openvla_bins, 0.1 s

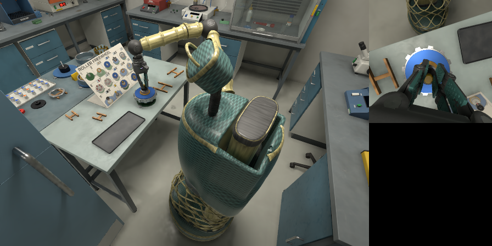R -269 -256 1163, 8 79 60, -88 34 -34, 19. Base. Camera 837, 2 -68 -74

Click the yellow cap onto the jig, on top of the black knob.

128 129 130 128 128 128 1 128 128 128
